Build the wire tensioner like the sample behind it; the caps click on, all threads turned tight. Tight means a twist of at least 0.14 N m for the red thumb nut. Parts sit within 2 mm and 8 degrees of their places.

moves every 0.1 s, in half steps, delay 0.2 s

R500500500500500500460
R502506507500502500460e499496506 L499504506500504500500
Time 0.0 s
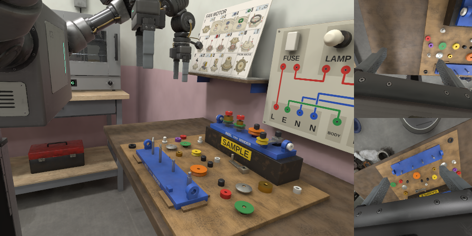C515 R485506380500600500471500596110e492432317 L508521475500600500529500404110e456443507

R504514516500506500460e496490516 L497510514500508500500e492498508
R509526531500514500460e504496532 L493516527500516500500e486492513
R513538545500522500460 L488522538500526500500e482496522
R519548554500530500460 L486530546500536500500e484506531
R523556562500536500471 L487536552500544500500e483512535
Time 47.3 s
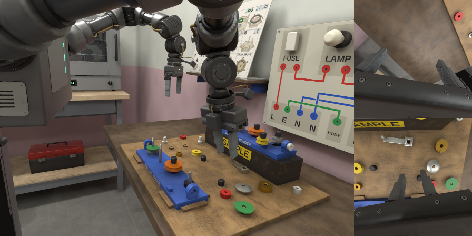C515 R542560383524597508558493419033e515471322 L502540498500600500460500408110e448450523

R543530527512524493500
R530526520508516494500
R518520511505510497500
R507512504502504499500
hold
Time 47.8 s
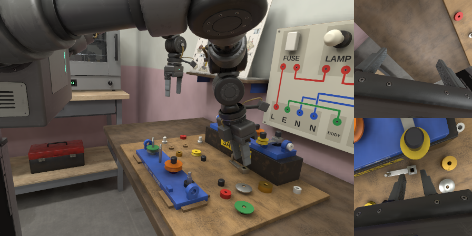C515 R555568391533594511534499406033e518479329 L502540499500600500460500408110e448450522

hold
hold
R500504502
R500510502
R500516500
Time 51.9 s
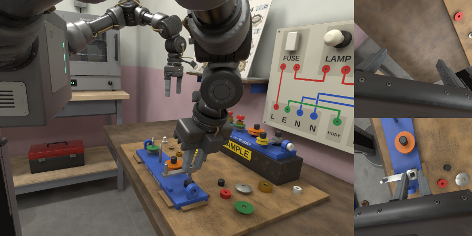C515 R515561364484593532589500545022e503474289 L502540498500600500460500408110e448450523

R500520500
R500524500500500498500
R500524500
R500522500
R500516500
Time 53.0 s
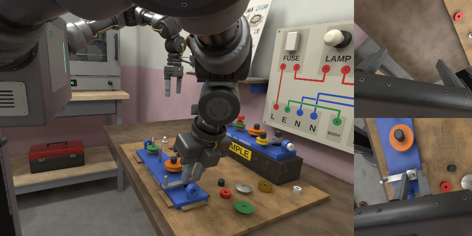C515 R515569365484593532589500545022e504479290 L502540498500600500460500408110e448450523

R500500500500500500507
R500498500
R498496500
R498486500
R502474500497500497500e497474503
R509460504493500496500
R518454509487500495500
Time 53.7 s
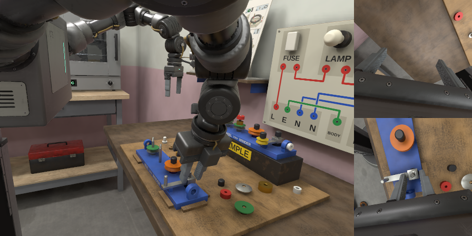C515 R515568364484593532589500545029e504478289 L502540498500600500460500408110e448450523

R541470519480500491500
R561494528476500488500
R564520531474500487500
R559536527474500487500
R550542521480498489500
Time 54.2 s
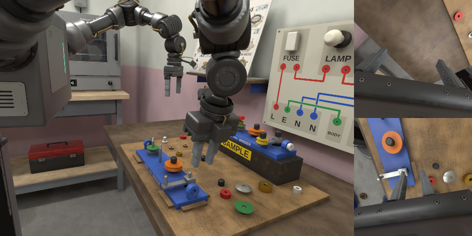C515 R524560368491598519589500545029e508468302 L502540498500600500460500408110e448450522

R537540516484498490500
R522532510489500493500
R513524505
R506512501499500498500
hold
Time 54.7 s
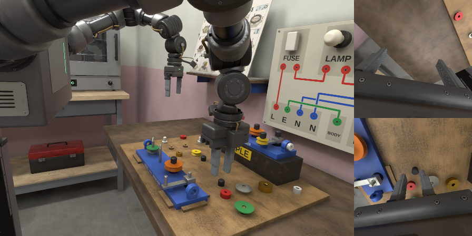C515 R536570374499600501589500545029e515471323 L502540498500600500460500408110e448450522

hold
hold
R500508500
R500516500
R500518498
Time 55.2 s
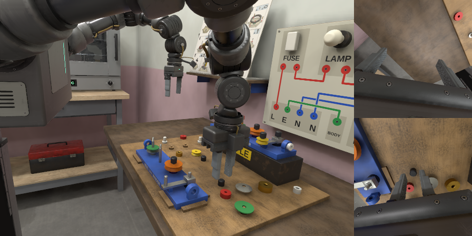C515 R536571374500600500589499545029e516472324 L502540498500600500460500408110e448450522

R500516498
R500512500e502502509
R500508500500502502472
hold
R500502502500500500500
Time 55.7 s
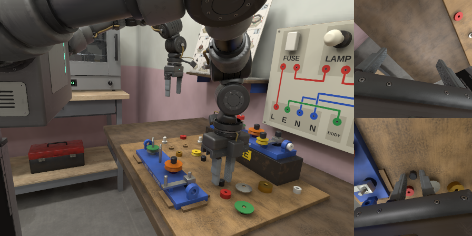C515 R537575374500600501589500545029e517474324 L502540498500600500460500408110e448450523

hold
hold
hold
R498500500
R494490499
R489476495
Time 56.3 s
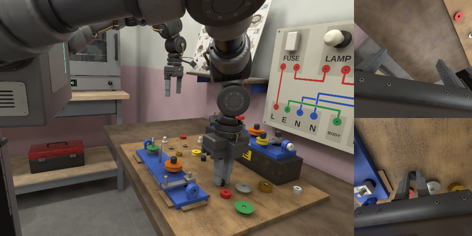C515 R537576374500600500589500545016e517474325 L502540498500600500460500408110e448450523

R476462490
R459454483
R442448475
R433448472
R435462473
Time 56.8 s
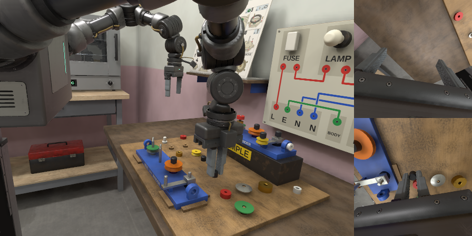C515 R530567371500600500589500545016e515469320 L502540498500600500460500408110e448450523

R442478477
R461498484
R479512493
R493512496
hold
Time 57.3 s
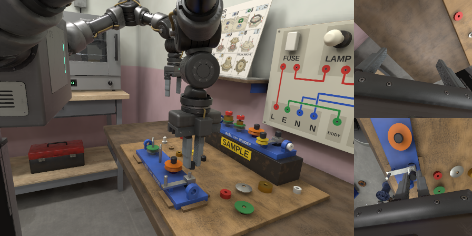C515 R515561365500600500589500545016e510463311 L502540498500600500460500408110e448450523

hold
hold
R500506500
R500512500
R500514500
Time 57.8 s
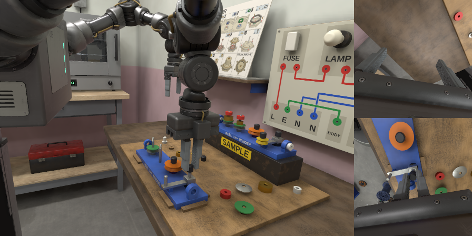C515 R515562365500600500589500545016e510464311 L502540498500600500460500408110e448450523

R500514500e502502507
R500514500
R500510500
R500514500
R500518500
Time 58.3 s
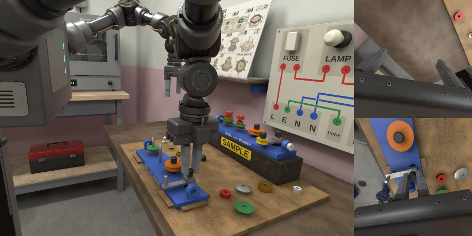C515 R515565365500600500589500545016e511465312 L502540498500600500460500408110e448450523

hold
hold
R500510500
R500506500500500502510
R500504500500500500509
hold
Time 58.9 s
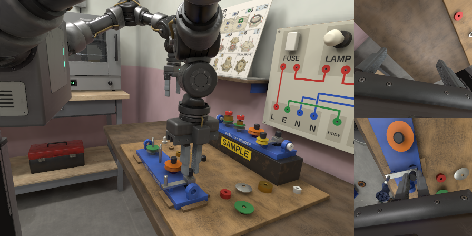C515 R515565365500600500589500545016e511466312 L502540498500600500460500408110e448450523

hold
hold
R500490500
R500480500
R500480500
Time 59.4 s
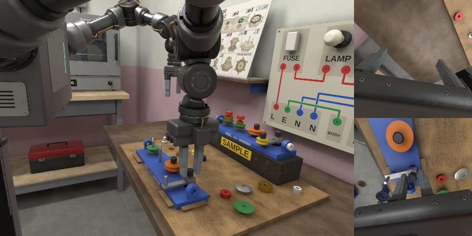C515 R515566365500600500589500545025e511466312 L502540498500600500460500408110e448450523

R498484500
R498490500
hold
hold
R500500500500500500475
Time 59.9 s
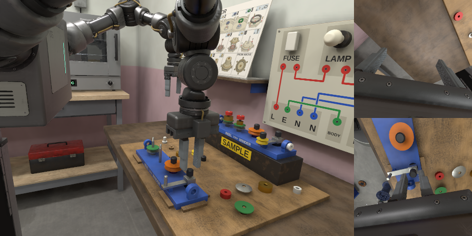C515 R515561365500600500589500545025e510463311 L502540498500600500460500408110e448450522

hold
hold
hold
hold
hold
hold
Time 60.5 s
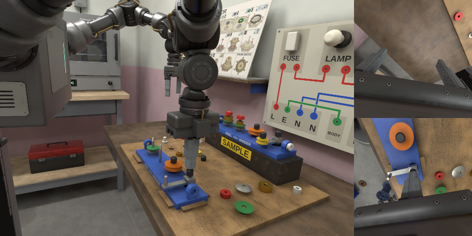C515 R515561365500600500589500545000e510463311 L502540498500600500460500408110e448450523

R500504500
R500508500
R500510500
R500510500
R500510500
R500514500
